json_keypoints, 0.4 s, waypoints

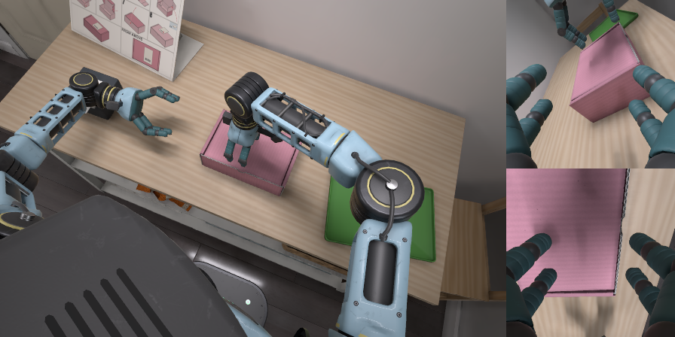R 474 59 143, 0 0 -100, -100 1 0, 67, tips 19 -42 132, 19 42 131, -19 43 131, -19 -42 131. L 477 273 148, 12 -99 -10, -76 -2 -65, 75, tips 19 45 131, 19 -47 131, -19 -46 131, -19 47 131. Base. Camera 137 -57 862, 37 9 -92, 37 -93 6
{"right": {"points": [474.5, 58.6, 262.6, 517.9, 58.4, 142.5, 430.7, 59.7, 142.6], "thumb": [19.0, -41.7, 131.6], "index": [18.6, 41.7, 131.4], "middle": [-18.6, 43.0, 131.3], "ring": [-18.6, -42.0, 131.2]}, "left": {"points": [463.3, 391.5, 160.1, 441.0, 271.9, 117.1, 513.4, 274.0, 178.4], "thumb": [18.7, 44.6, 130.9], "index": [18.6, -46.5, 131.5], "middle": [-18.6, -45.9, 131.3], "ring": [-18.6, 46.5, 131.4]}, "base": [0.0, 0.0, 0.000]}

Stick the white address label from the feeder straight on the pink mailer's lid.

{"right": {"points": [511.8, 52.5, 274.8, 539.0, 52.5, 155.1, 487.0, 53.3, 154.6], "thumb": [19.0, -23.1, 131.5], "index": [18.6, 22.7, 131.3], "middle": [-18.6, 24.3, 131.4], "ring": [-18.6, -22.8, 131.2]}, "left": {"points": [402.1, 446.3, 174.3, 430.7, 335.8, 126.6, 473.7, 345.7, 167.6], "thumb": [18.5, 24.8, 130.9], "index": [18.6, -29.0, 131.5], "middle": [-18.6, -27.2, 131.2], "ring": [-18.6, 28.8, 131.4]}, "base": [0.0, -0.1, 0.000]}
